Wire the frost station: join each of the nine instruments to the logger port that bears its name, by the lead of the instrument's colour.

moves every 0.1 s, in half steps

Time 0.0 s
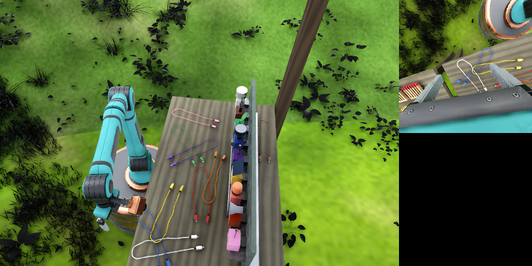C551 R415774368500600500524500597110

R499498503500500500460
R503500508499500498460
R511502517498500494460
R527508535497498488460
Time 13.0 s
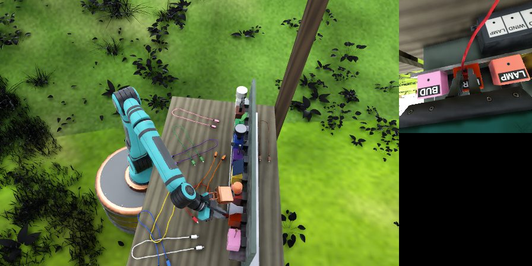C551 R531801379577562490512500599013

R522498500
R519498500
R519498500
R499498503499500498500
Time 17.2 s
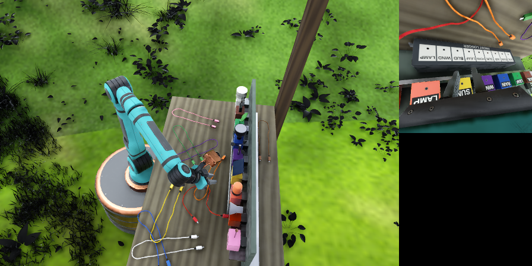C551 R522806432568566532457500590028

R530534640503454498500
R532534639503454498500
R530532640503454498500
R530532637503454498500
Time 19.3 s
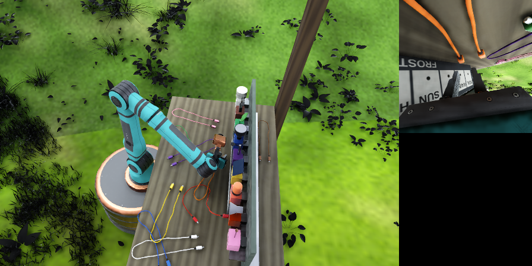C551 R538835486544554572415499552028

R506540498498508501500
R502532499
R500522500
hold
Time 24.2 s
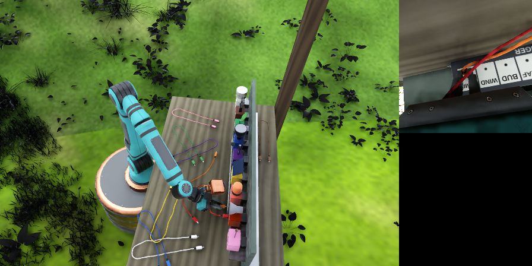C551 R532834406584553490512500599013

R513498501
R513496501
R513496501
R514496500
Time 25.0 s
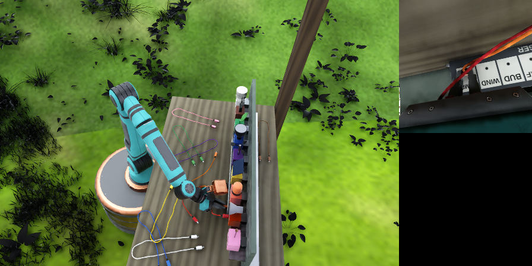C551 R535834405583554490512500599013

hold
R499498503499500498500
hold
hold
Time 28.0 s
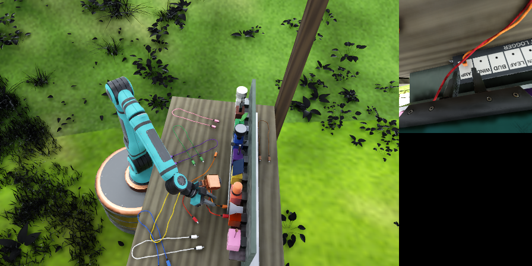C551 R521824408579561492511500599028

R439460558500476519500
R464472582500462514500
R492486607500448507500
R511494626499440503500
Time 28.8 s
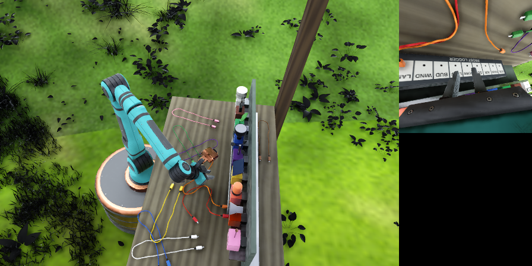C551 R520820446565567537450500586028

R527500642503430498500
R524500641503430498500
R524502641505428497500
R524502639505430497500
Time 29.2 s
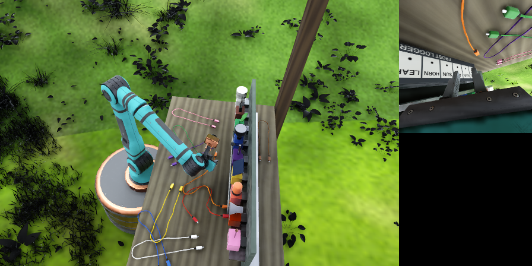C551 R524820470544566561419500559028

R523510630507434496500
R519518616510442496500
R514532588512456497500
R510542560514470496500
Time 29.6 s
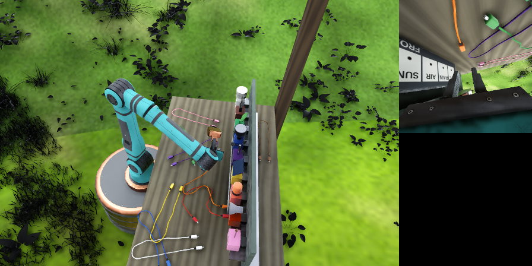C551 R527824489523562575405500530028

R504544533514484496500
R502538515511492495500
R500522504508498497500
hold
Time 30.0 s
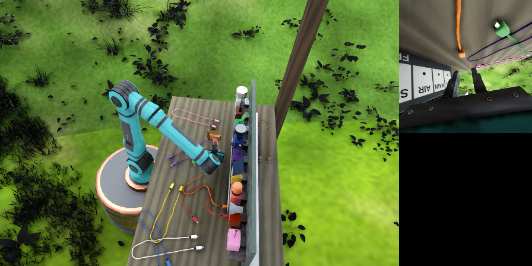C551 R528830492521557580403500525028

hold
hold
R498506501500502500500
R498514501500506500500
R497530499498510501500
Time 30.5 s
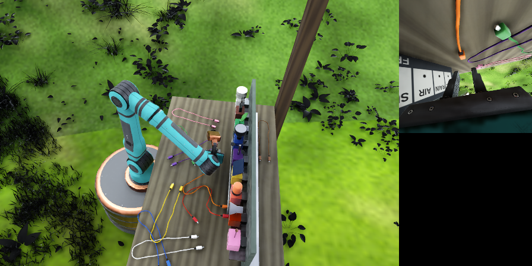C551 R528832492522556580404500527028

R499538498498514501500
R499544498497512499500
R499542498
R498532501497504499500
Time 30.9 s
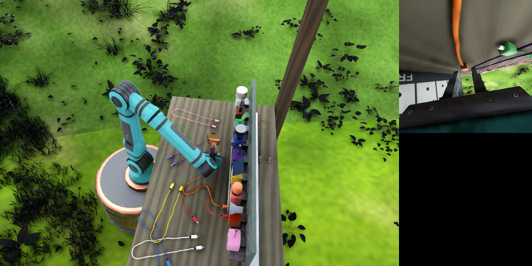C551 R528840491527557577406500533028

R498520501
R498510501
R498502501500500500500
hold
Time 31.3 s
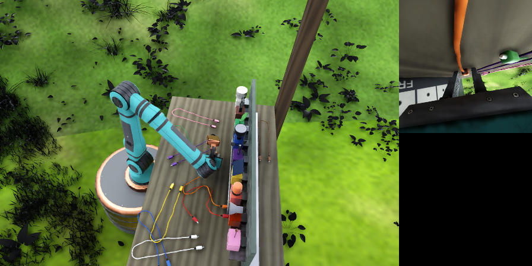C551 R528842491527557577406500533028

hold
R498498501500500500472
hold
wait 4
R498490501
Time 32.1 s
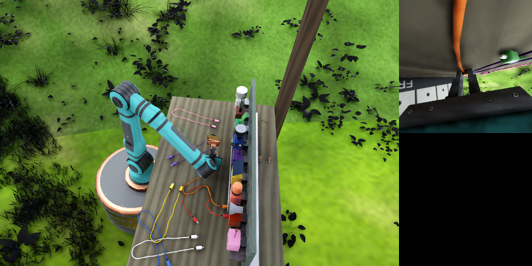C551 R528842491527557577406500533013

R498478501
R498454501496500500500
R498432497494502502500
R496410486490508504500
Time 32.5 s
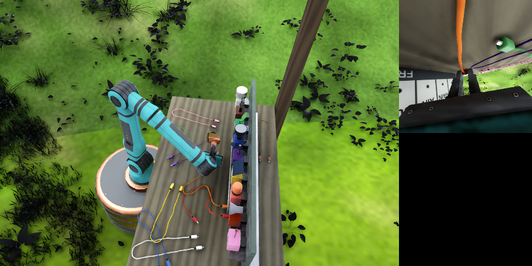C551 R528836491527559576406500534013

R491398468489516505500
R488396441489528505500
R483400418490538504500
R480408394494550502500
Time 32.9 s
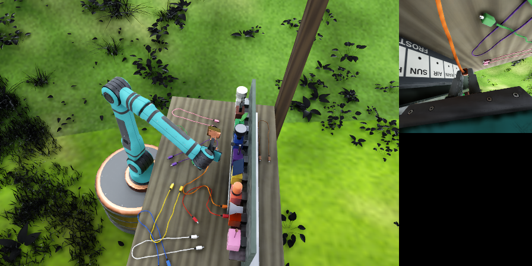C551 R526818482535564568412499547013

R477414382496556500500
R475416376497560502500
R476422373497560502500
R477434370497562502500
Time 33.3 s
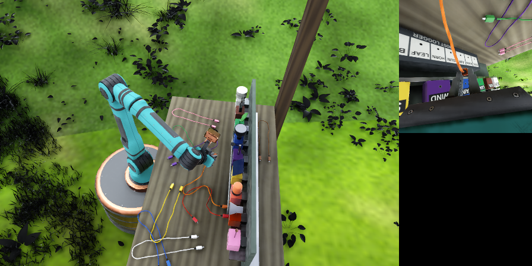C551 R522804461555566551432499574013

R475452364498564501500
R473472361498566501500
R471492357497568499500
R472506356497568499500
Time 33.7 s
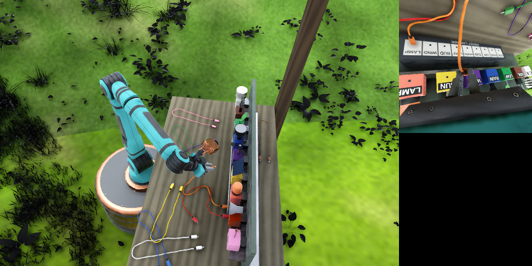C551 R518797437569567527465499594013

R475512357497568499500
R490514369500560496500
R511514386499552491500
R540512418498538485500
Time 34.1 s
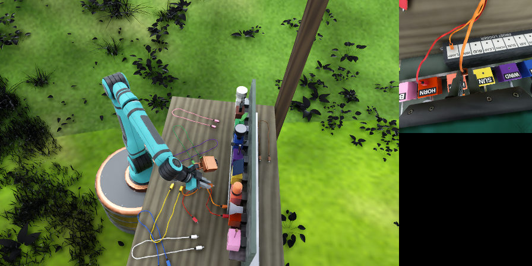C551 R515799414576565500501499600013

R562510444496524483500
R573508470496512483500
R569506485498504485500
R551502494
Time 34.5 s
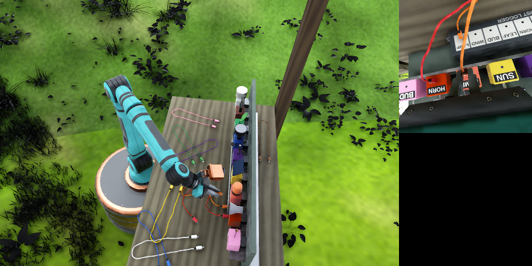C551 R527801406581558490512500599013

R532498498
hold
hold
hold
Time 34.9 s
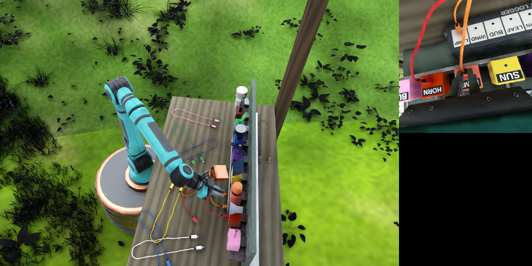C551 R531801406582556490512500599013

hold
R501498502
R506498501499500498500
R510498501
R512496500
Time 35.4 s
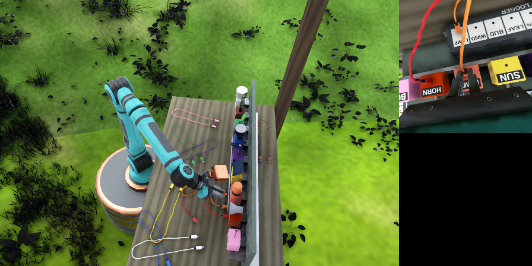C551 R532801405582556490512500599013

R512496500
R512496500
R513498501
R514498500
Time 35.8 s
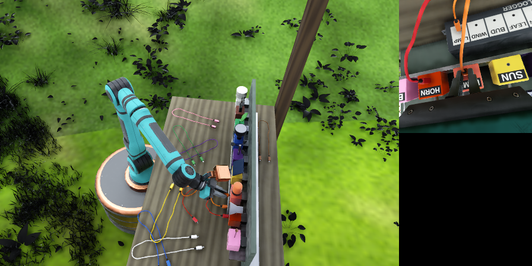C551 R534801405582556490512500599013

R517498501
R517498501
R519498500
R519498500
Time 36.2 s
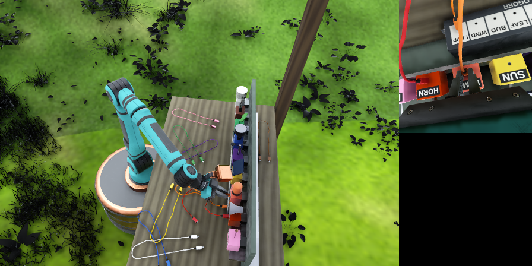C551 R535801405582556490512500599013

R521498499
R499498503499500498500
hold
hold
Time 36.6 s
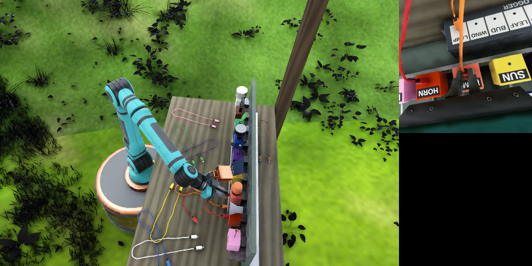C551 R535801405582557490512500599013

hold
hold
hold
R499496503
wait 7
R497496502500500500517
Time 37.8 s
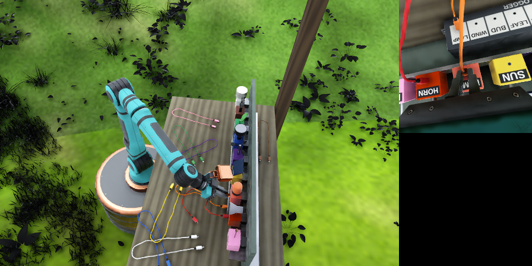C551 R535801405582557490512500599013

hold
hold
R499498503
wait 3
R497494502499500498500
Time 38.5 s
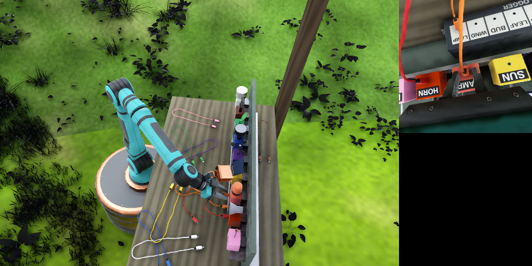C551 R535801405582557490512500599030

R492492503
R482484505
R468476506501500502500
R449470509502500506500
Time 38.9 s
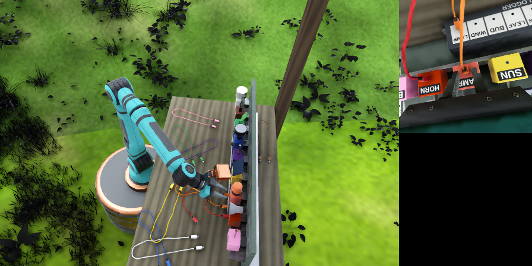C551 R533799405582556490512500599030

R430470509500500512500
R414482507501504516500
R404496502502510518500
R407524488502520515500
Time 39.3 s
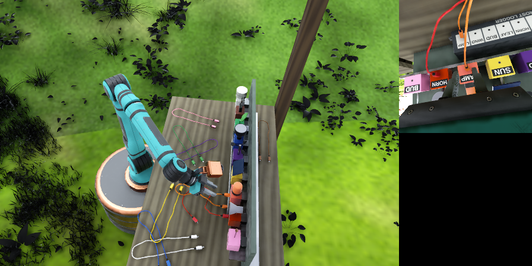C551 R519796406577563489514500599030

R413548472502530511500
R424576456502542503500
R431594447499550498500
R440604446496550493500
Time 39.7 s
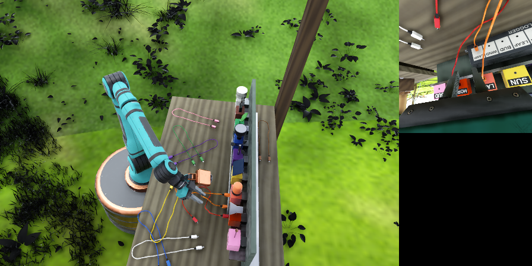C551 R506807400571566474535499594030

R448604452494546490500
R463596464491534487500
R475584476490524485500
R485566488490512488500
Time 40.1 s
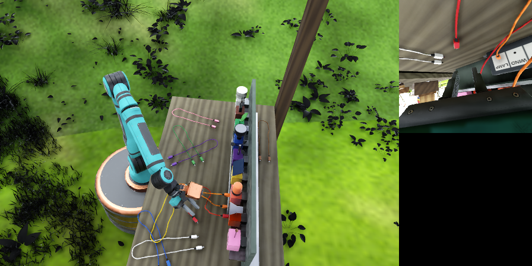C551 R498824393568559456555500583030

R492546495491506489500
R497524499
R498508501
hold
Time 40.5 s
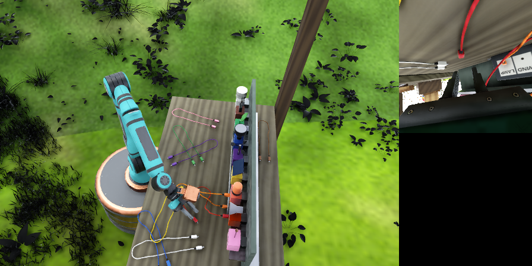C551 R498831392569554452557500582030

hold
hold
R498500501500496500500
R498506501500492500500
R498514501500482500500
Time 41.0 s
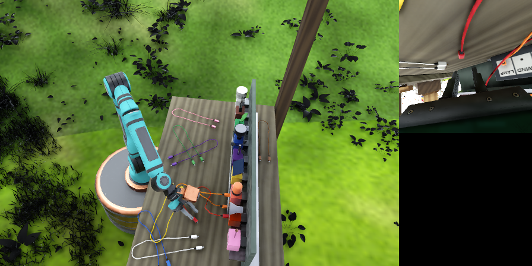C551 R498831392570554453556500583030

R501522502500476500500
R500528500501472502500
R501532502503474501500
R498532501503480501500
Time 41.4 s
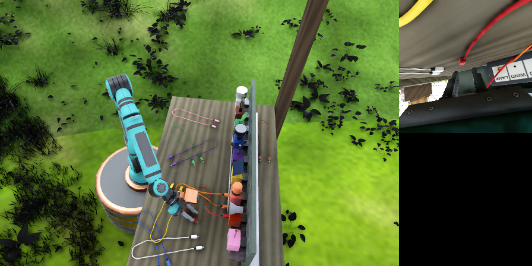C551 R498836392576554464543500590030

R499532503502488499500
R498526501
R498518504
R498508501
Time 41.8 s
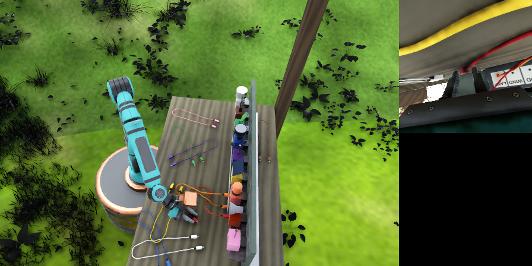C551 R498841392578554468538499593030

hold
R498498501
hold
hold
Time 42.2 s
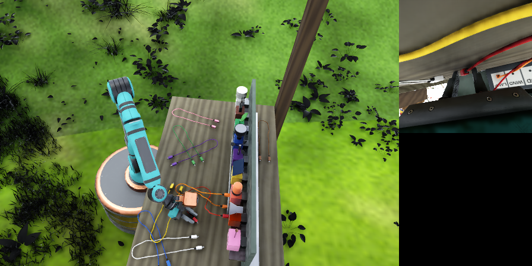C551 R498842392578554468538499592030

R499498503498500501470
hold
hold
hold
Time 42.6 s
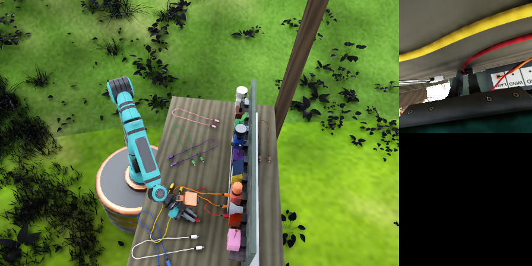C551 R498842392577555468538500592013

hold
hold
R497490502
R493480504
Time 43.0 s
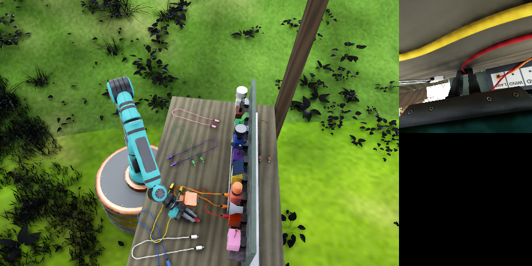C551 R498841392577555468538500592013

R479468511502498503500
R461458520504496507500
R434454535506494513500
R414454548506492517500
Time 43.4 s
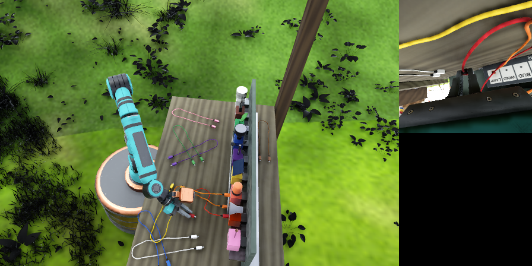C551 R490835396576559471536499593013

R407460566505492518500
R413466584505490516500
R432474605505490511500
R449478620503490508500
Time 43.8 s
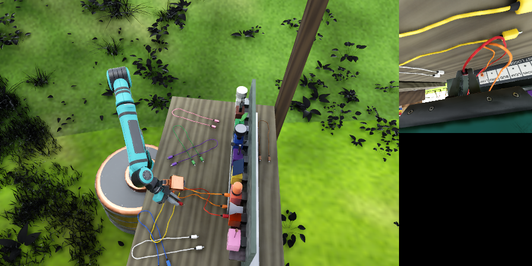C551 R476829411572566477530500595013

R470480631500490504500
R485482633501490502500
R513482625501490502500
R540482612502490499500
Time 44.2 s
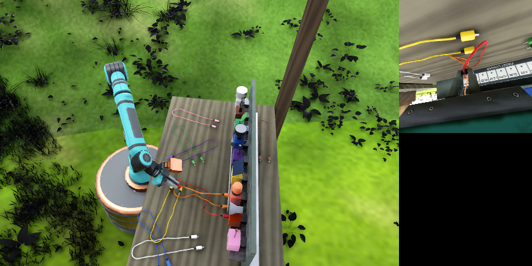C551 R475826433572567481525500597013

R568482592500488500500
R586482576502490499500
R599482563502490499500
R605482561501490497500
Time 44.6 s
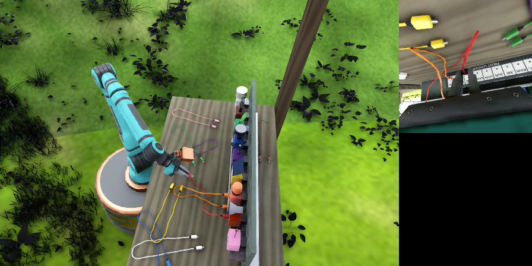C551 R490823446572568485520500598013

R611484562501490497500
R620486561500490496500
R625492555500492493500
R627504543500492488500
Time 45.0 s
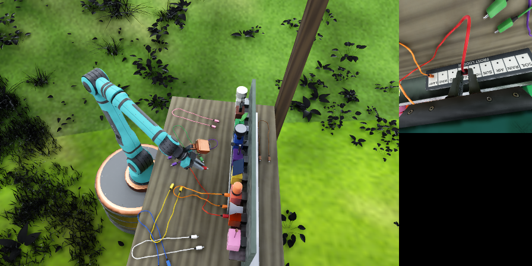C551 R511822457574566489515500599013

R623518529499494484500
R614532511499496479500
R602542499498498478500
R582546491499500479500
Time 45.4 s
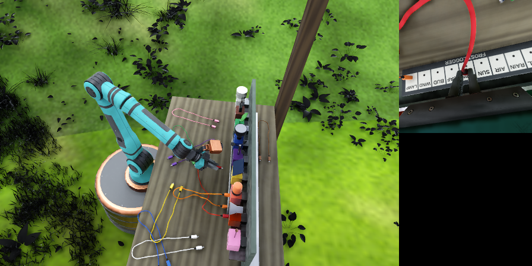C551 R530827459581557490512500599013

R561544492498500485500
R536532494
R519520497
R506508498
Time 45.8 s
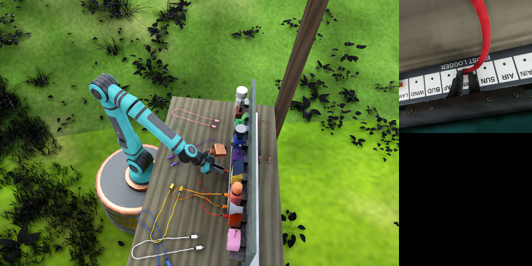C551 R537833458584553489512500599013

hold
hold
R498498501
R503498501
R506498498502500499500
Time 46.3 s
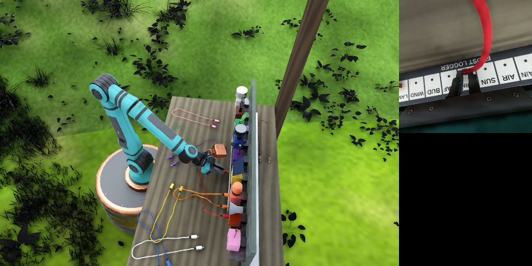C551 R537834458584553489512500599013

R511498498
R512498497
R513498499
R513498499
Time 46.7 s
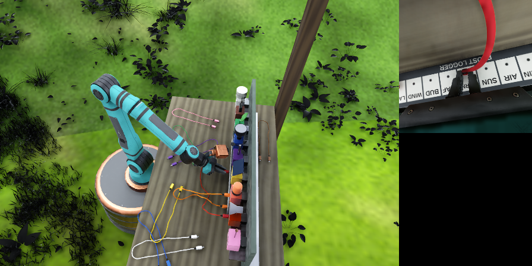C551 R539834457584553490512499599013

R513498499
R515498498
R518498498
R518498498
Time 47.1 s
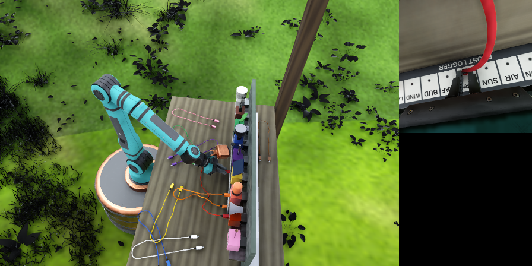C551 R540834457584554490512499599013

R522498498
R500498500500500500500
R500498500499500498500
hold
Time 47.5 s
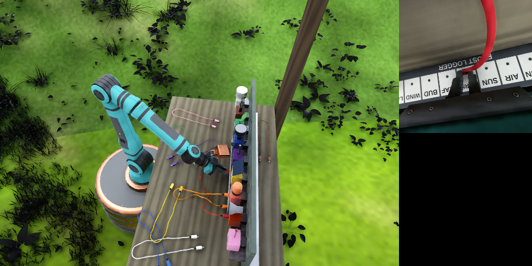C551 R541834457584554490512499599013

hold
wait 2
R498498501
R498498501500500500500
hold
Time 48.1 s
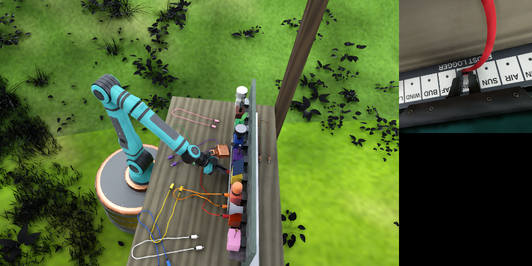C551 R541834457584554490513500599013

hold
R498498501500500500515
hold
hold
